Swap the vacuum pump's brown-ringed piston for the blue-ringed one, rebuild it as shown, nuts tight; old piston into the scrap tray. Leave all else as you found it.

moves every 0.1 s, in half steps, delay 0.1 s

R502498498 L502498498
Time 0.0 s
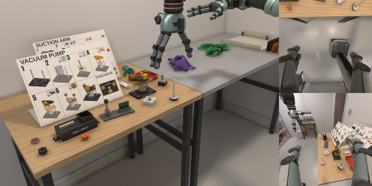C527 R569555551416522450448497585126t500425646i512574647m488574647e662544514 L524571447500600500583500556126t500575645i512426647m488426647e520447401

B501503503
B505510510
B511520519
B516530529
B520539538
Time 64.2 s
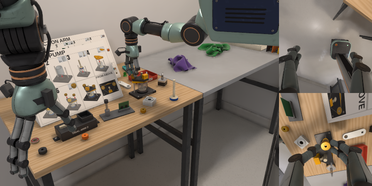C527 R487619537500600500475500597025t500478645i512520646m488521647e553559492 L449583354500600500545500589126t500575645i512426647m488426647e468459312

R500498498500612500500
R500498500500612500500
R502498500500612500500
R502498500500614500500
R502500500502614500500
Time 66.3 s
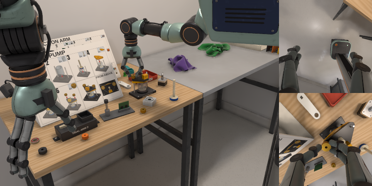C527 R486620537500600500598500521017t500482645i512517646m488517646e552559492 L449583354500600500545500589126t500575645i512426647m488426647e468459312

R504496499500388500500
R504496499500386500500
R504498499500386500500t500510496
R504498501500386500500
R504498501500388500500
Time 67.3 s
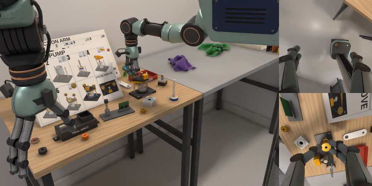C527 R487620537500600500437500577017t500482645i512516646m488517646e553559491 L449583354500600500545500589126t500575645i512426647m488426647e468459312

R504498503500388500500
R503498505500386500500
R503498505500386500500
R501498504500388500500
R501498504500388500500
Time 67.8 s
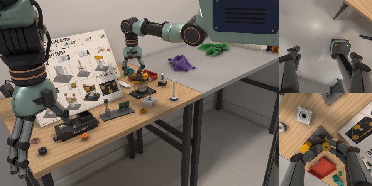C527 R487620537500600500401500487017t500482645i512516646m488517646e553559492 L449583354500600500545500589126t500575645i512426647m488426647e468459312

R501496504500388500500
R500496502500386500500
R500498502500388500500
R500498502500388500500
R500496502500386500500
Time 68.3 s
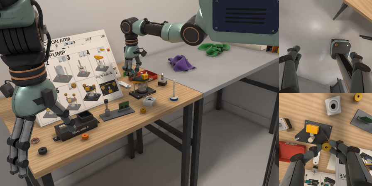C527 R487620538500600500459500409017t500483645i512517646m488517647e552558492 L449583354500600500545500589126t500575645i512426647m488426647e468459312

R500498500500388500500
R500498500500386500500
R500498500500386500500
R500498500500392500500
R500498498500432502500
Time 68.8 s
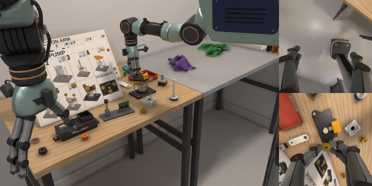C527 R487620538501600500555500417017t500483645i512517646m488517647e552558492 L449583354500600500545500589126t500575645i512426647m488426647e468459312

R502498498500474502500t500508497i500495498m500493497
Rt500506498i500496498m500494498
R502498500
hold
R502496500500502500500t500505498i500497499m500496498
R502496500500512500500t500502500i500499500m500498500
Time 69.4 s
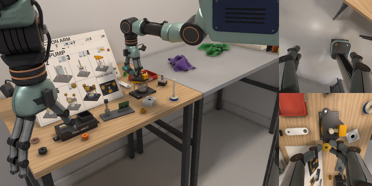C527 R486620538500600500564500423017t500483645i512517646m488518646e552558492 L449583354500600500545500589126t500575645i512426647m488426647e468459312

R502494500500528500500t500499500i500501500m500501500
R502494500500552500500t500498500i500502500m500502500
R502494498500572500500t500498500i500502500
R502494498500592500500
R504496499500604500500t500499500
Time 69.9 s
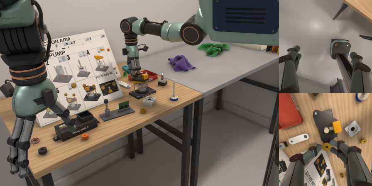C527 R487619538500600500526500404022t500481645i512519646m488520647e552558492 L449583354500600500545500589126t500575645i512426647m488426647e468459312

R504498501500610500500
R506500499500614500500t500499500
R504500499500612500500t500499500
R504498499500612500500
R502498498500614500500t500499500
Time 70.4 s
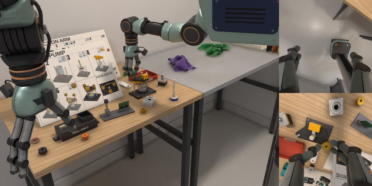C527 R487619538500600500433500425023t500479645i512520646m488520647e552559492 L449583354500600500545500589126t500575645i512426647m488426647e468459312

R505498497500616500500i500501500
R503498496500612500500m500501500
R502498498500612500500
R502498498500612500500
R502498498500612500500
